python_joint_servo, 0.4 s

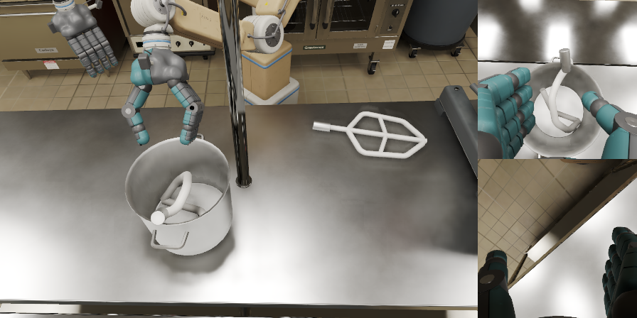R joints 55 15 61 18 -114 -81, 661 -242 217, 0 0 -100, 0 100 0, 156, tips 0 -96 181, 43 93 184, 14 93 184, -14 93 184, -43 93 184. L joints 54 21 75 -12 -101 134, 745 405 364, 45 50 -74, 74 -67 0, 78, tips 0 53 180, 43 -51 184, 14 -51 184, -14 -51 184, -43 -51 184. Torso joints 691. Camera 945 904 918, -38 -47 -80, -73 69 -6
right.servo_j([0.957, 0.270, 1.073, 0.308, -1.997, -1.413])
right.gripper.move(0.156)
right.move_thumb(0.000, -0.096, 0.181)
right.move_index(0.043, 0.093, 0.184)
right.move_middle(0.014, 0.093, 0.184)
right.move_ring(-0.014, 0.093, 0.184)
right.move_little(-0.043, 0.093, 0.184)
left.servo_j([0.949, 0.373, 1.315, -0.202, -1.756, 2.347])
left.gripper.move(0.078)
left.move_thumb(0.000, 0.053, 0.180)
left.move_index(0.043, -0.051, 0.184)
left.move_middle(0.014, -0.051, 0.184)
left.move_ring(-0.014, -0.051, 0.184)
left.move_little(-0.043, -0.051, 0.184)
torso.move(0.691)

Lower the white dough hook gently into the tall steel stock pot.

finish()
